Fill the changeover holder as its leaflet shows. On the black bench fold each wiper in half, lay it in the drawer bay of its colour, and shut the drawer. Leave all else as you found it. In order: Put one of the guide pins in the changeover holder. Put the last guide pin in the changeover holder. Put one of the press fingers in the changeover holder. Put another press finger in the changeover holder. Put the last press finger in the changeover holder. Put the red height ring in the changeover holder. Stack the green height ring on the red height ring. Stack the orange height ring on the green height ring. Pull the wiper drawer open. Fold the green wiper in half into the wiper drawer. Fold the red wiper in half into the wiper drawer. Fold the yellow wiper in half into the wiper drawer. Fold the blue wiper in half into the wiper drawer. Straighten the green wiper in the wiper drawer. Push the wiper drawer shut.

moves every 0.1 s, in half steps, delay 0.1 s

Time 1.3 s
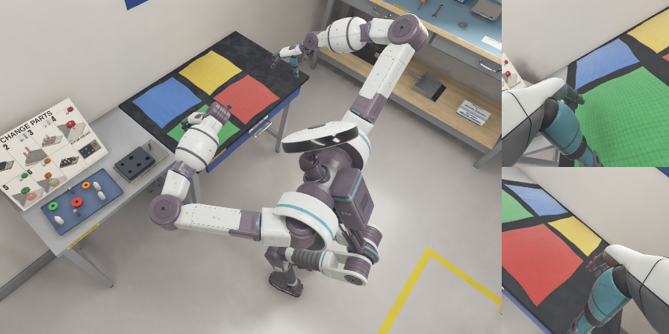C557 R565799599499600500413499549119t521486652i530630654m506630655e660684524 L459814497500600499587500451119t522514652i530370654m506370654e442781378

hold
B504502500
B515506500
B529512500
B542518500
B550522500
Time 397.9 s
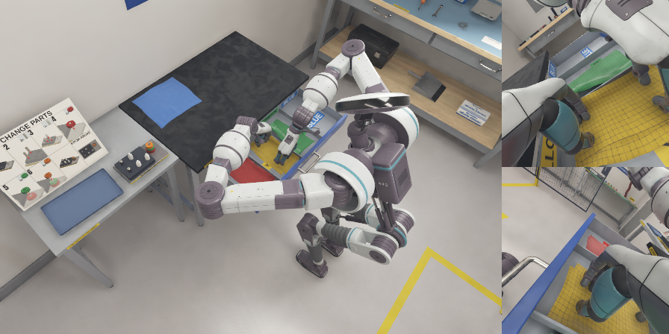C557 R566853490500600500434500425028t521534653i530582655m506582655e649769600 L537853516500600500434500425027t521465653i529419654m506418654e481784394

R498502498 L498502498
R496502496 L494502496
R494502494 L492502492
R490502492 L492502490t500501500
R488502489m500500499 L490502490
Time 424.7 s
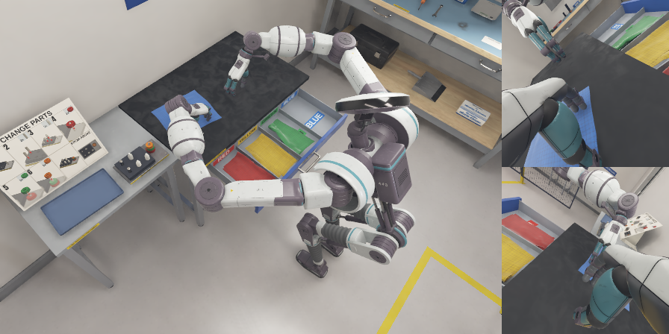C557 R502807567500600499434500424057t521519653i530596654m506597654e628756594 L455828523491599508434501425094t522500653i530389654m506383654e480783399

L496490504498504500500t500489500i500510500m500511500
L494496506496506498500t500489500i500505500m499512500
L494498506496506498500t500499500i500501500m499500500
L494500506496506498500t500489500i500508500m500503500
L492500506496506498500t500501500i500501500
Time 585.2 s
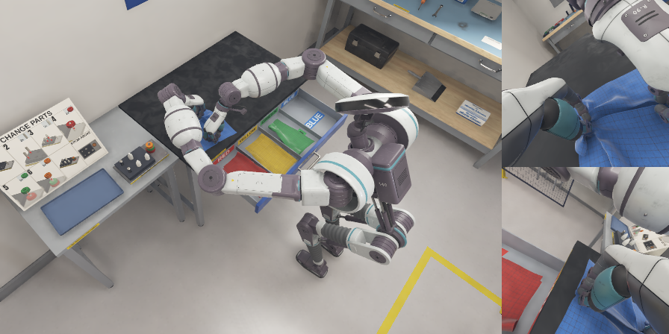C557 R476829500500600499429499430000t521547654i530562655m506564656e592766574 L451824531499600499435499424000t525443652i530425652m506439655e482789418

Rt502520493i499488495m501493496
Rt504530487i499481492m501490494
Rt504533486i498480491m501488494
hold
R500504502
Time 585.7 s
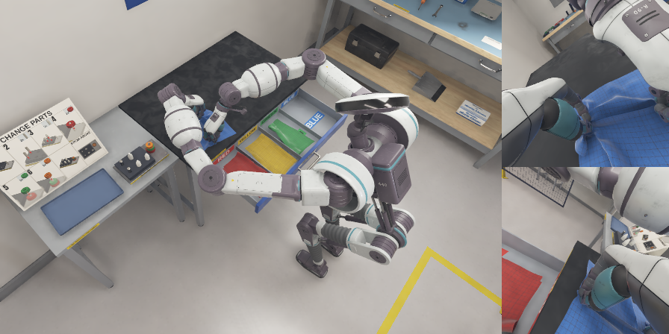C557 R476829500499600499429499430000t519550653i527561654m506562655e592767574 L451824531499600499435499424000t525443652i530425652m506439655e482789418

Ri498481491
R500506502
hold
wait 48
R500500500
hold
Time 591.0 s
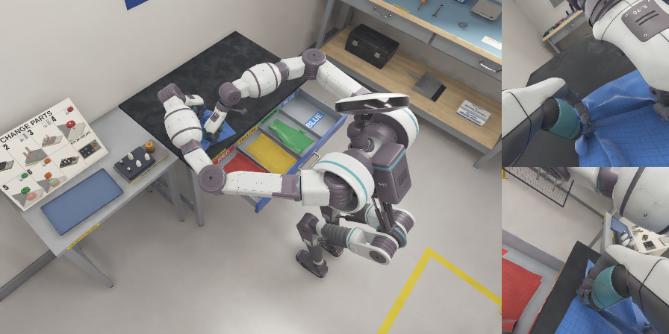C557 R476829500499600499429499430000t519551653i530561654m505561654e592767574 L451824531499600499435499424000t525443652i530425652m506439655e482789418

R500496500
R500492502
R500490502
R500490500
R500488500
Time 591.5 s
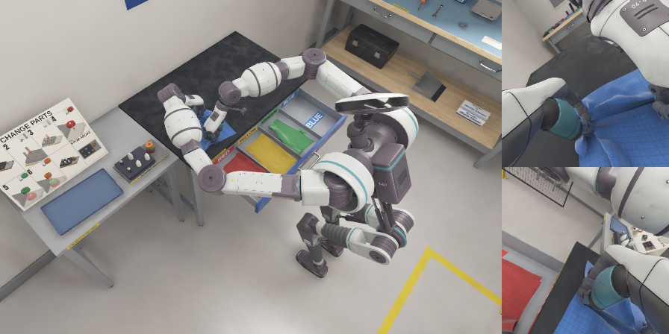C557 R476827500500600499429499430000t519551653i530561654m505561654e592766574 L451824531499600499435499424000t525443652i530425652m506439655e482789418

R500488500
R500490500
R500494500
R500496500
hold
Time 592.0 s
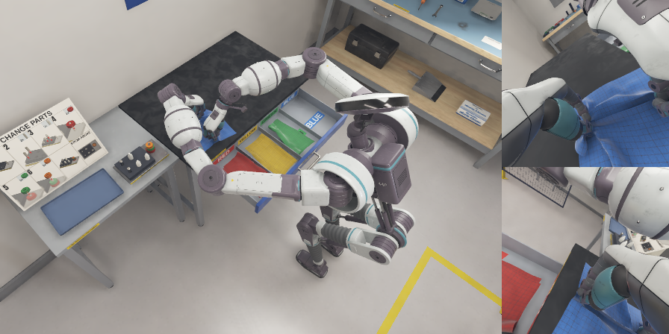C557 R476825500500600499429499430000t519551653i530561654m505561654e593765574 L451824531499600499435499424000t525443652i530425652m506439655e482789418

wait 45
R500498500 L500496500
R500494500 L500494500
R500492500 L498492500
R502490502500498500500 L498492498
R502490502 L498490498
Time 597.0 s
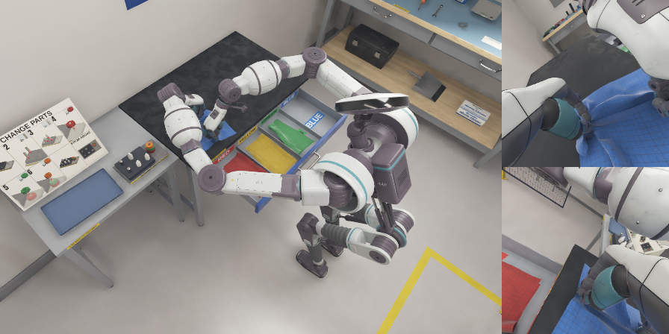C557 R476824500500600499429499430000t519551653i530561654m505561654e593764574 L450823531499600499435499424000t525443652i530425652m506439655e482788418

R502490502 L500490500
R502490500 L500488500
R502488502500498500500 L500488500
R502486502 L498486498
R502484502500498500500e500488500 L498486498
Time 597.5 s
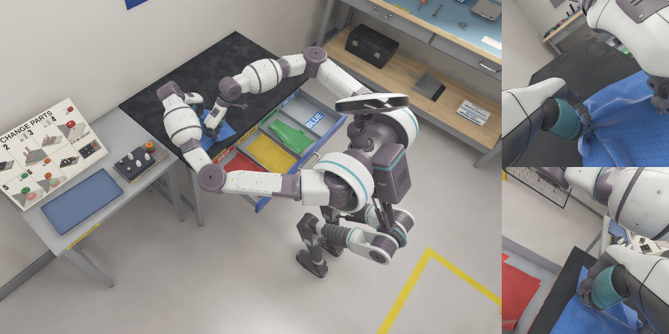C557 R476821500499600499430499429000t519551653i530561654m505561654e593764575 L450820530499600499435499424000t525443652i530425652m506439655e482787418

R502482502e496486498 L498484498
R502482502502498498500e498486498 L498482498
R502482502e498492498 L498482500
R502482500500498500500e502488500 L498482500
R502482502500496500500e502490500 L498482500500502498500
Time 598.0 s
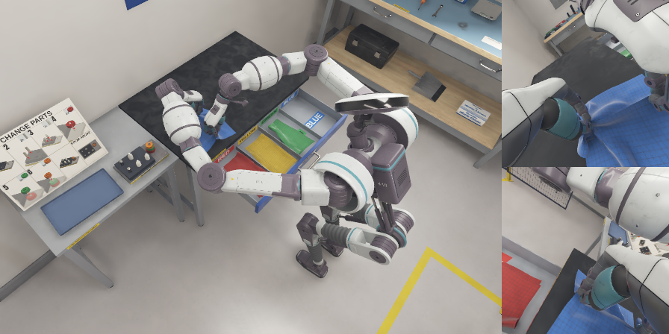C557 R477816501500600500431500428000t519551653i530561654m505561654e593761574 L450816530499600499435499424000t525443652i530425652m506439655e481785419

R502480502 L498480498
R502482502500498500500 L498482498
R502482502 L498484498
R502484502500498500500 L498484498
R502484502 L498484500
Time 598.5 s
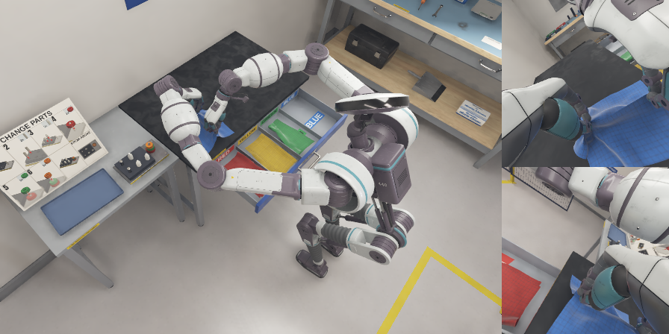C557 R477811501500600500432500426000t519551653i530561654m505561654e593759575 L449811530500600499434499425000t525443652i530425652m506439655e481783420

R502486502500498500500 L498484500502500500500
R502486500 L500488500
R502488500500498500500 L500488498
R502488500 L498490498
R500490502 L498490500
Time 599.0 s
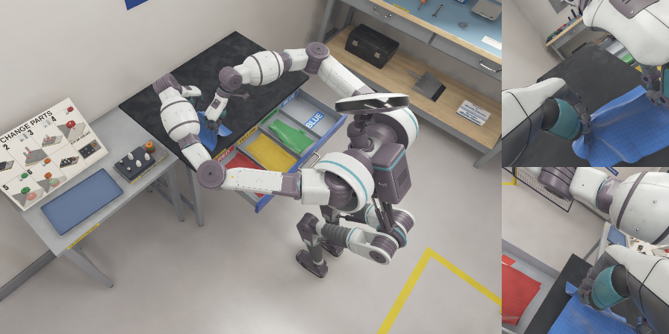C557 R478808502500600500434500425000t519551653i530561654m505561654e594758575 L449808529500600500434500425000t525443652i530425652m506439655e481782420

R500490502 L500492500
R500492500500498498500 L500492500
R502494500 L498494498
R500496500
hold
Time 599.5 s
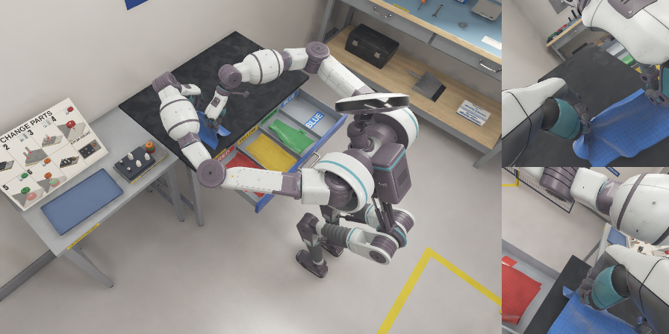C557 R478805502501600500434500425000t519551653i530561654m505561654e593757574 L449805529500600500434500425000t525443652i530425652m506439655e481781420

hold
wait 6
R502498500 L500496500
R502494500 L500492500
R500490500 L500490500
R500488500e502490500 L500490500
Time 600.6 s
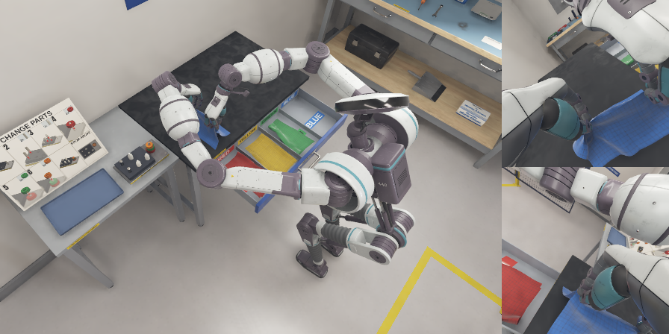C557 R478805502501600500434500425000t519551653i530561654m505561654e594757575 L448805529500600500434500425000t525443652i530425652m506439655e481780420

R500488500e504484500 L500488502
R500486500e504486500 L500484502
R500484500e502494500 L500482500
R502482500e502492500 L500484500
R500480502e502492500 L498482500
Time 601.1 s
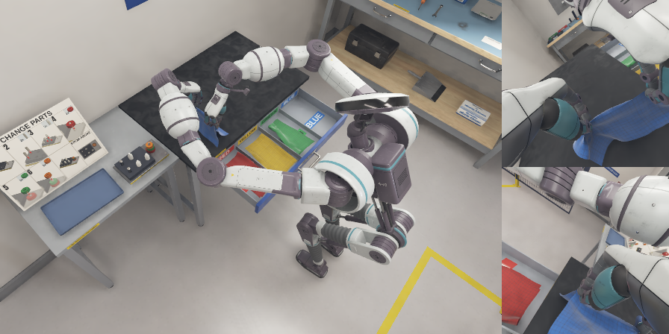C557 R478801502500600500434500425000t519551653i530561654m505561654e594754574 L449801529500600500434500425000t525443652i530425652m506439655e481779421

R500478500500500502500e502490500 L498480500e498482504
R502482500 L500482500
R500480500 L500480500
R500484500 L500482500
R500486500 L500486500
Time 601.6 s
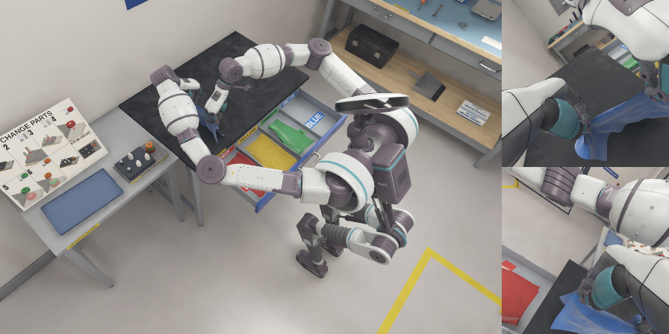C557 R478796502500600500434500425000t519551653i530561654m505561654e594752574 L448796529500600500434500425000t525443652i530425652m506439655e481776422

R500488500 L500488502
R500488500 L500488502
R502490500 L500490500
R502492502 L500492500
R500496500
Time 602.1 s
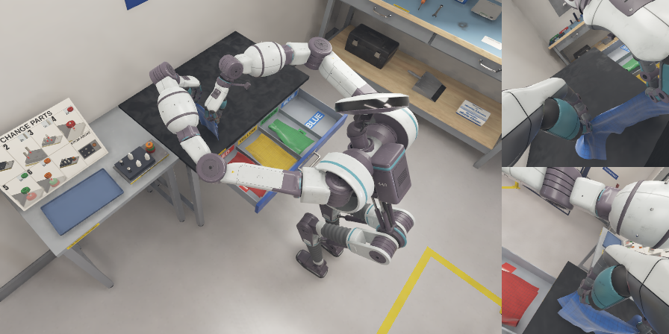C557 R479793502500600500434500425000t519551653i530561654m505561654e594750574 L448793529500600500434500425000t525443652i530425652m506439655e481774423

L498498500
hold
hold
hold
hold
